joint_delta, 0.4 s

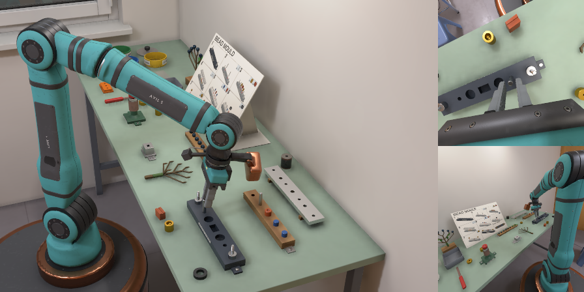R joints 34 -4 117 -6 77 -29, 450 -292 65, -21 1 -98, 5 100 0, 22. Camera 130 -1571 1050, 23 82 -52, 97 -26 1

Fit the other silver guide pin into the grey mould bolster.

R515472485600399386500
